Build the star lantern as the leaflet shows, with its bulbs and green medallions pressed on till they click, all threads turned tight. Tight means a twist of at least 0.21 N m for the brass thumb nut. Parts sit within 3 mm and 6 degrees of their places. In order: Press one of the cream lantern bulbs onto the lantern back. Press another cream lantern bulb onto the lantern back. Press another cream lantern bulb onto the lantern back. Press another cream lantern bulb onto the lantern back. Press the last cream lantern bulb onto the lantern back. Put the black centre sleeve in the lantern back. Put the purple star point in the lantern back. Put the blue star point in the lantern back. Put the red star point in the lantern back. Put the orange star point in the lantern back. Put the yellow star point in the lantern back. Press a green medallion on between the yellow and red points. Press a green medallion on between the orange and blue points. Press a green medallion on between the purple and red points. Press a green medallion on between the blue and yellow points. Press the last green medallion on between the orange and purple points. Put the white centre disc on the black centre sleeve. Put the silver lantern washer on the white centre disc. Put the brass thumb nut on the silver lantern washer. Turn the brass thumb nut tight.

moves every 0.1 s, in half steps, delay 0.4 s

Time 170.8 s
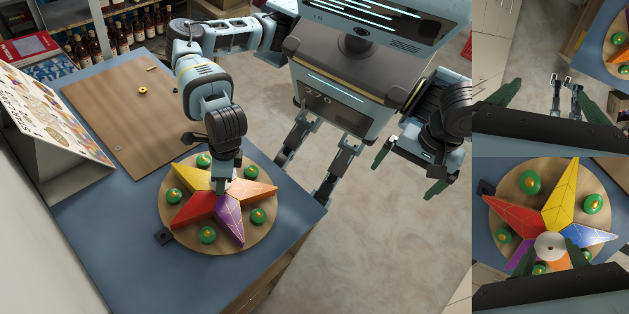C552 R506676365500600500501500600056e478623437 L602638348499600499420500560110e675607334

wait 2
R500502500
R500506500
R500510500
R500512500
R500510500
R500510500
R500510500
R500512500
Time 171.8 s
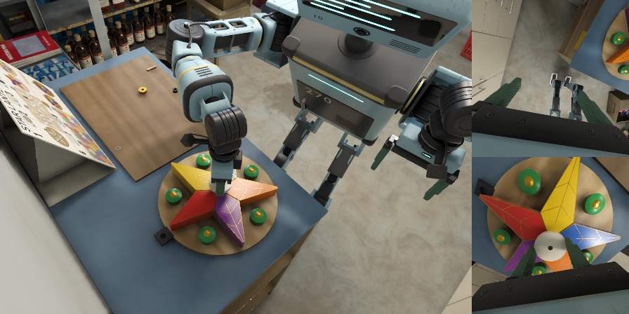C552 R506677365500600500501500600056e477624437 L602638348499600499420500560110e675607335

R500510500
R500510500
R500510500
R500512500
R500510500
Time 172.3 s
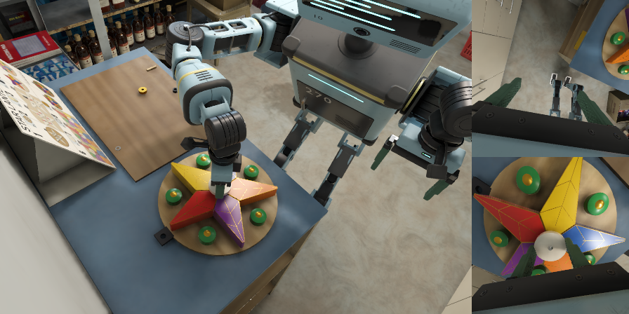C552 R506680365500600500501500600056e477625436 L602638348499600499420500560110e675607335

R500510500
R500508500
hold
hold
hold
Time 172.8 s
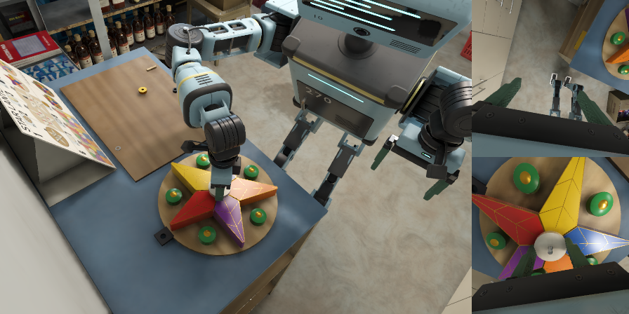C552 R506683365500600500501500600056e477627436 L602638348499600499420500560110e675607334

hold
R500500500500500500516
hold
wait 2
R502492499
R502476499
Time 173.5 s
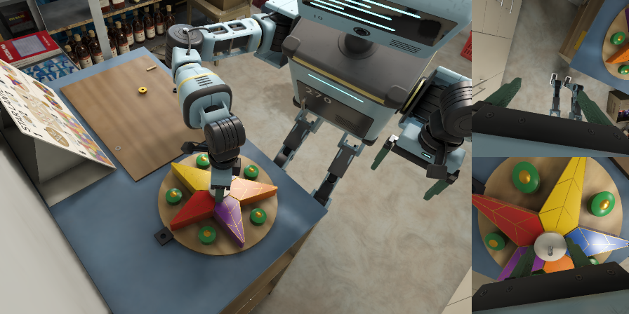C552 R506684365500600500501500600067e477627436 L602638348499600499420500560110e675607334

R489468505
R469472514500498500500
R443482529500494500500
R418490541500488500500
R403494548500486500500
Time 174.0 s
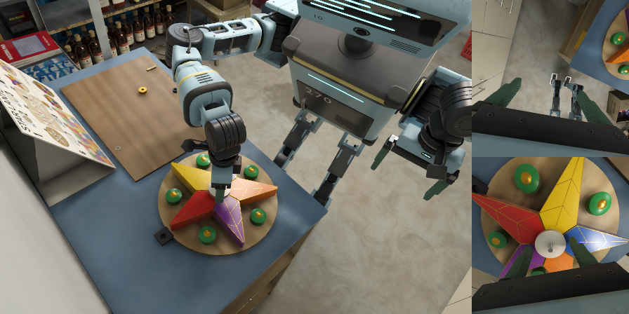C552 R506681365500600500501500600072e477626436 L602638348499600499420500560110e675607334

R400498549500486500500e471500565
R400498549500486500500e474498563
R400498549500488500500
R399500552501488502500
R398498550501486502500
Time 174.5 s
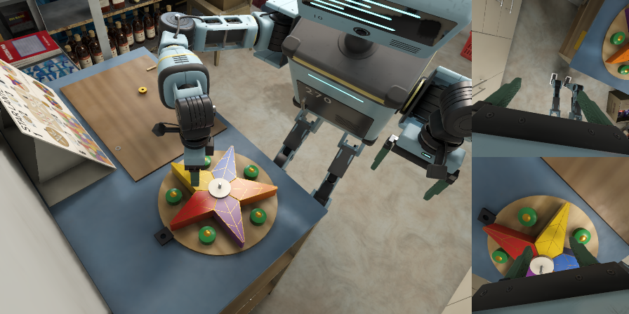C552 R487677374500600500492500600072e471625448 L602638348499600499420500560110e675607335

R400498549500486500500
R400498551500486500500
R400498551500486500500
R400498549500486500500e496498524
R410502544501488502500e498496514
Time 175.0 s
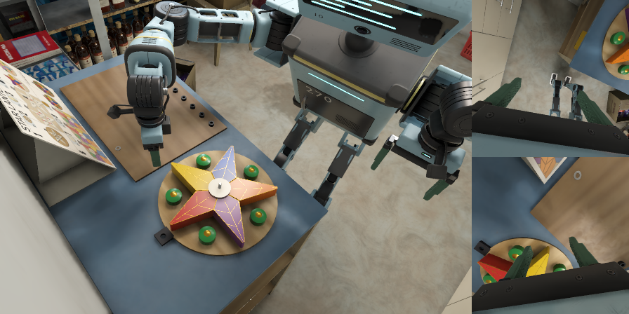C552 R460676388500600500479500598072e465626463 L602638348499600499420500560110e675607335

R430508535501492502500
R457518520
R480522509
R496518502
R500512500
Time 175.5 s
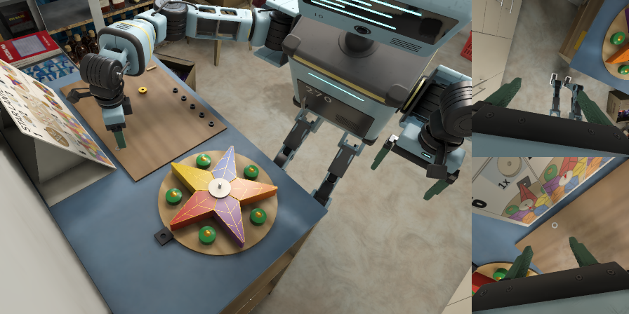C552 R434676400500600500468500595072e464627471 L602638348499600499420500560110e675607335

hold
R500504500
hold
R502500499500498500500
hold
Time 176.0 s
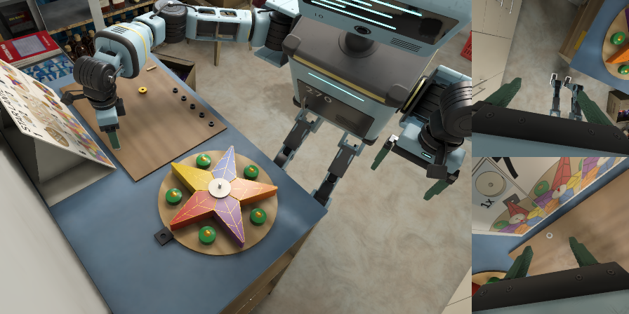C552 R430681402500600500467500594072e463629471 L602638348499600499420500560110e675607335

hold
R500500500500500500460
R500500500500500500460
R500500500500500500460
hold
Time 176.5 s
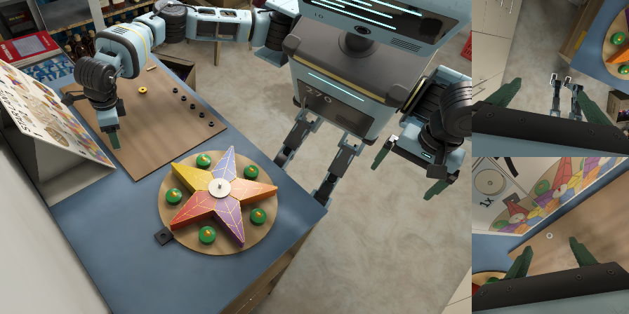C552 R430681402500600500466500594072e463629472 L602638348499600499420500560110e675607335

hold
hold
R499508498
R499520498
R499532498
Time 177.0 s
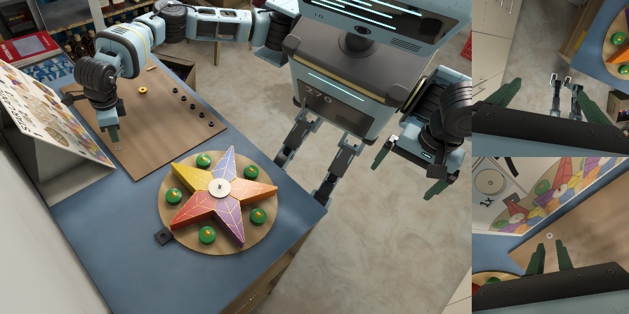C552 R430681402500600500466500594022e463629472 L602638348499600499420500560110e675607335

R499540498
R499542498
R500538500
R500530500
R500518500
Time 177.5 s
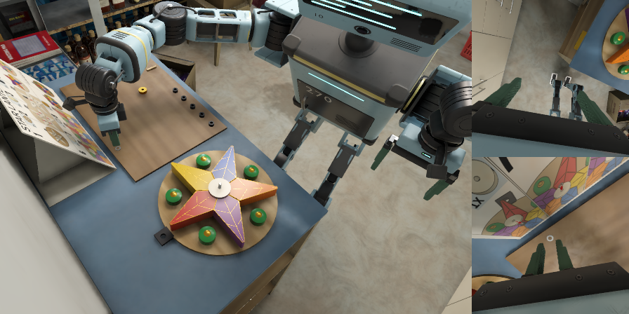C552 R430686402500600500466500594022e463631471 L602638348499600499420500560110e675607335

R500508500
hold
hold
hold
R500502500
